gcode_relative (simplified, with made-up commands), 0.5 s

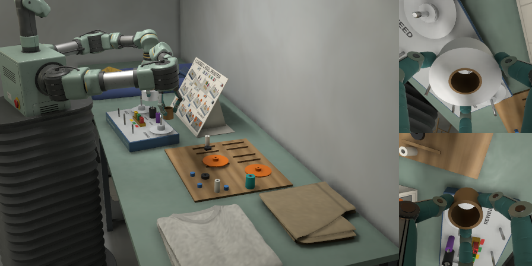R 486 -223 183, 6 -8 -100, -83 55 -9, 37, tips 0 -25 146, 23 13 147, -24 14 146. L 567 42 183, 0 -1 -100, 96 -26 0, 83, tips 0 49 147, 43 -24 146, -44 -25 146. Base. Camera -514 -1758 866, 55 73 -40, 80 -60 0

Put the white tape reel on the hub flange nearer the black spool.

T1 G91 G1 X0.1 Y-0.1 Z-0.1 A-0.1 B0.0 C0.0 S22.1
T2 G91 G1 X0.0 Y-0.1 Z-0.1 A0.0 B0.0 C0.0 S68.8
M100 (base) 7.2 59.7 4.5
